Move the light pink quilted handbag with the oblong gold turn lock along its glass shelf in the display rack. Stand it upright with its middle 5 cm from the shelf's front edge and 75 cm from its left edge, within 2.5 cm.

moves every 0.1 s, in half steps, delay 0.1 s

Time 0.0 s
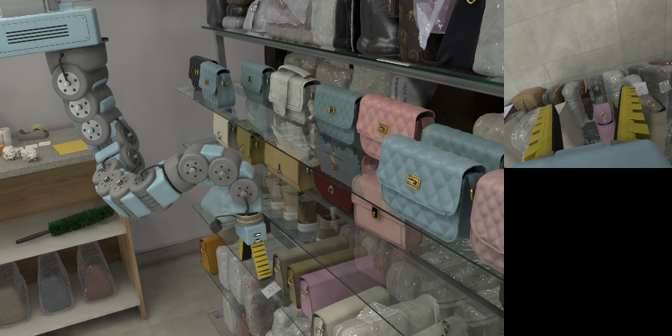C519 R485678577500600500462500592092e429621581

hold
R500496500
R500486500e500486500
R500474500e500474500
R500464500e500462500
R500454500e498452499
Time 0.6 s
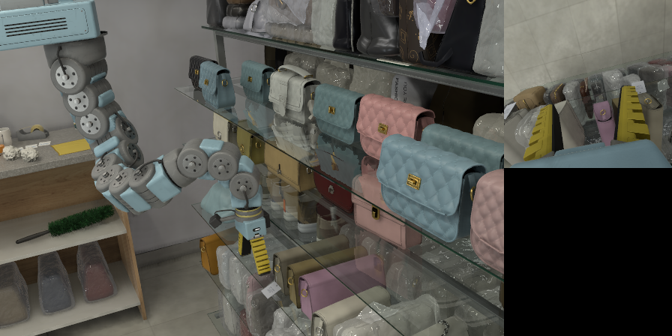C519 R485672577500600500461500592092e429616581

R500444500e499444497
R500438500e499440497
R500444500e499446497
R500452500e501454498
R500458500e500458500
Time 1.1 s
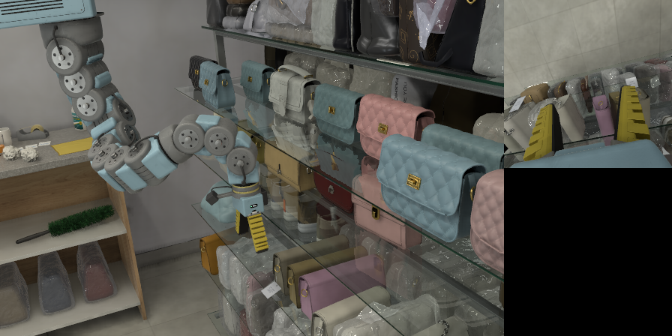C519 R485658577500600500461500592092e429603581

R500458500e500456500
R500456500e500454500
R500456500e500454500
R500456500e500454500
R500460500e500458500
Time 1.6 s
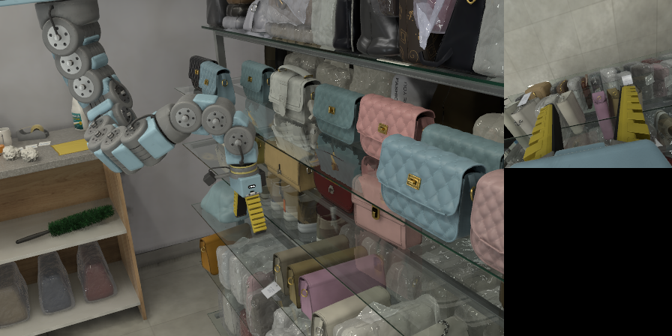C519 R485645577500600500461500592092e429588581

R500470500e498464503
R500484500
hold
hold
hold
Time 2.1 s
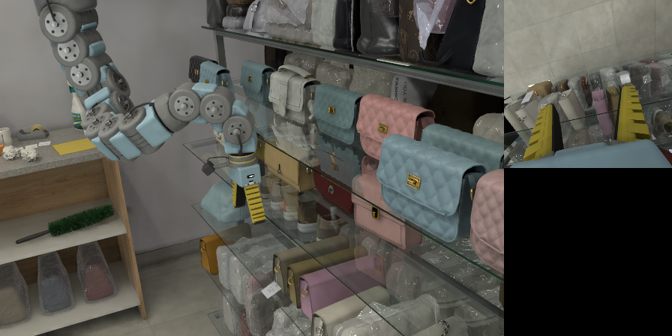C519 R485641577500600500461500592092e429584581

hold
hold
B500492500
B500477500
B499462500
B499452500
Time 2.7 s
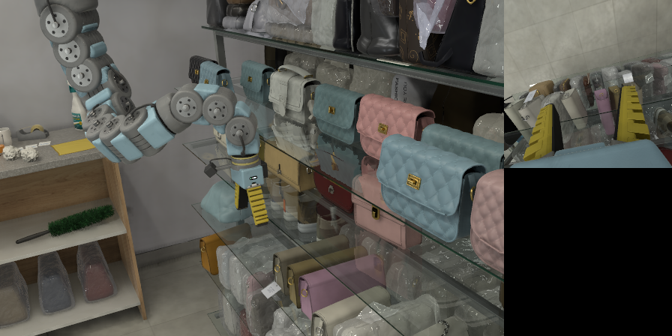C519 R488641571500600500461500592092e431583577

B500450500
B500456500
B500469500
B500486500
hold
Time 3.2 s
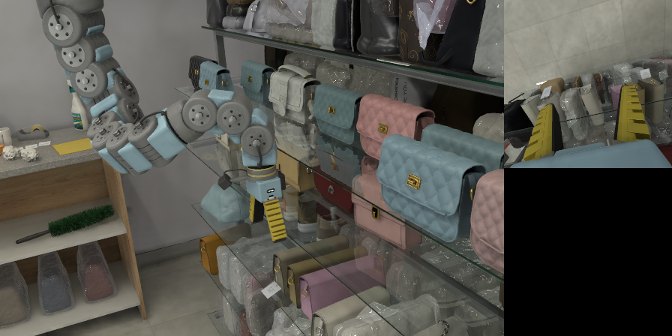C519 R496640550500600500461500592092e440583555

hold
hold
hold
hold
R509492482493490493500
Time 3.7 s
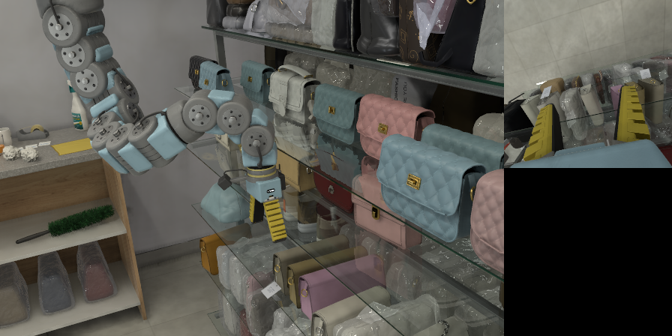C519 R496640551500600500461500592092e440583555

R517482463487480487500
R522474450487474487500
R526468443490470486500
R530462445493468486500
R527458446493466486500
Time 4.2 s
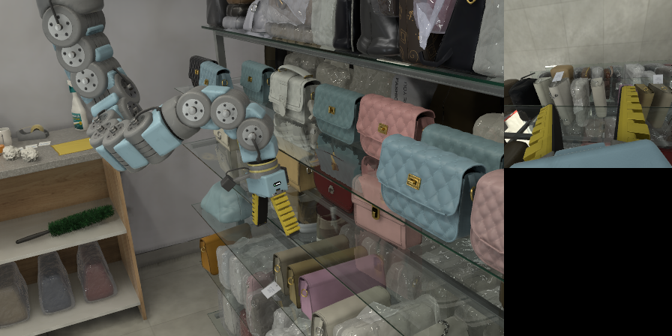C519 R502633537513599493441514579092e439580552

R527450449495466487500
R527444453495466489500
R525440459495466489500e516490472
R521436466496466488500
R518430473496466488500
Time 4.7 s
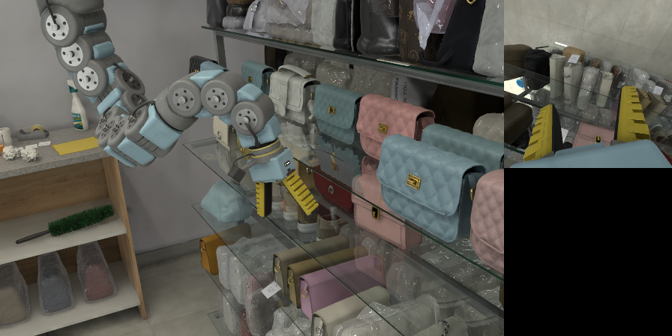C519 R508619526525597495422524558092e441576547

R516430484497468491500
R517428492498468489500
R522430500498466489500e513458487
R530432506498466489500e520452499
R539438514498466489500e530454508
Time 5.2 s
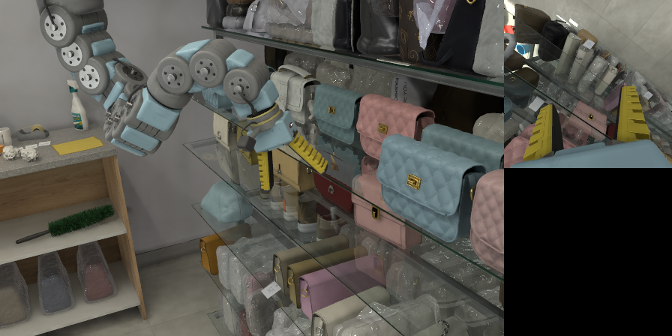C519 R515597524537593503410535526092e445563542

R543446519496468488500e537460513
R551450525496468488500e542468516
R554460527496468488500e544478513
R559464530495466487500e544484513
R559472530493468486500e544490513
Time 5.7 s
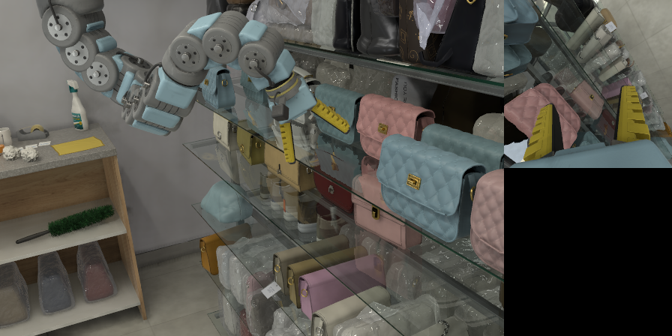C519 R529584530545588513411546496092e457555545

R560478533493470486500
R556480531493472486500
R550484529495474487500
R539490524496480488500e524498511
R528492516497486491500
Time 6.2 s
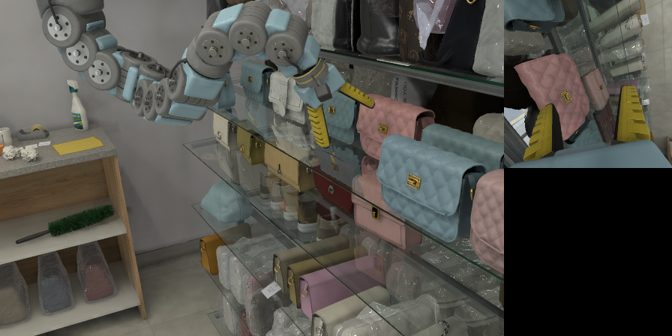C519 R544580538551583521422555471092e468553548

R514496507
hold
R500500500
hold
hold
R515498510502500494500
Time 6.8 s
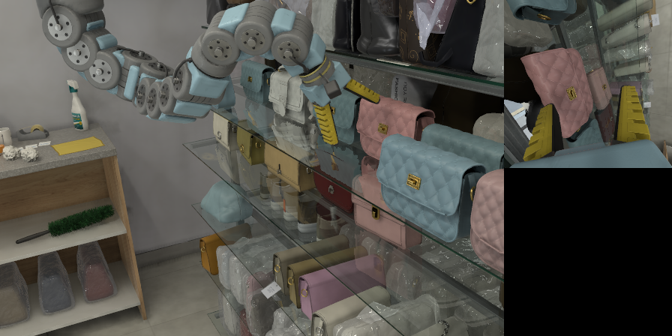C519 R545579539552583522424556468092e469553549

R533498520502500489500
R550500526503500488500
R563502528505500489500
R564508526503500492500
R559512523
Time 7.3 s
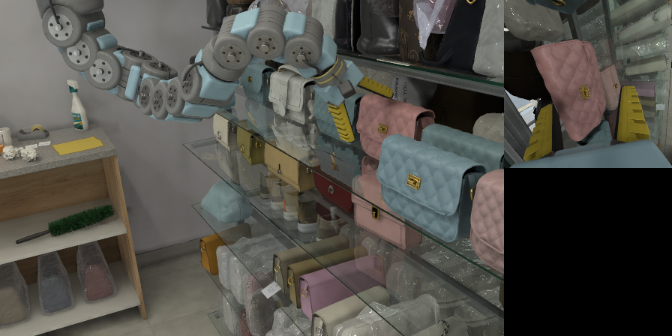C519 R558580545558577525429563470092e477555554

R550516522499502497500
R544520520
R532526514
R523526508
R506522502498502503500
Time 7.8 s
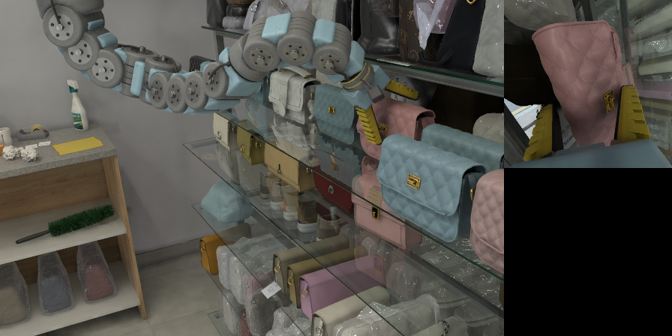C519 R570585550559577525429564470092e485556560

R492512497496500507497
R486504493496500509500
R483502493496500509495
R483498493495500511500
R481498492495502511494
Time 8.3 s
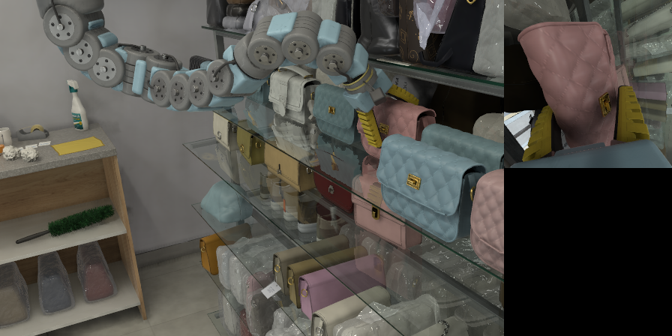C519 R568586549554581522426559468087e486553561

R481496492495502511500
R478498493497500512494
R483496493498500511500
R484494492496500509496
R484494492495500511500
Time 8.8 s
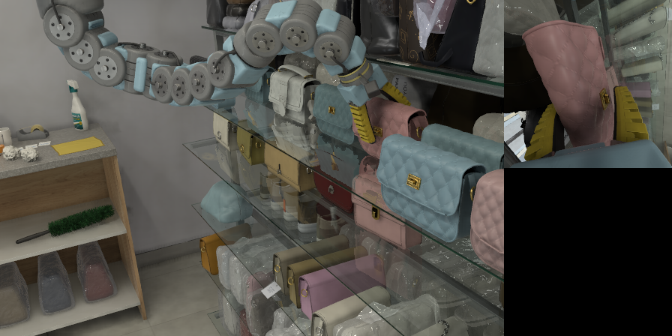C519 R563584548547586519421551467079e487550561

R483494493495500511496
R486494496496500509500
R491496496496500509496
R494494498497498508500
R496494499
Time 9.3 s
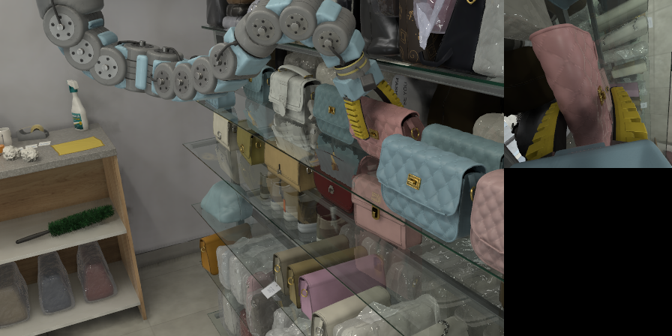C519 R559583546539591515416541465070e489545563

R497498498501500503500
hold
hold
R500500500500500500460
R500500500500500500460
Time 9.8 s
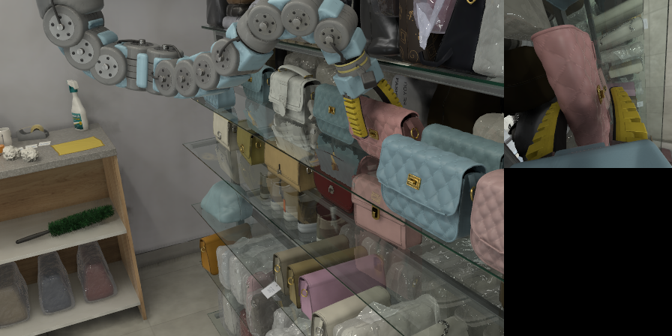C519 R559582546537592516416540464070e490544563

R500500500500500500460
R500502500500500500460
R500504500500500500490
R500504500500500500490
R500504500500500500490
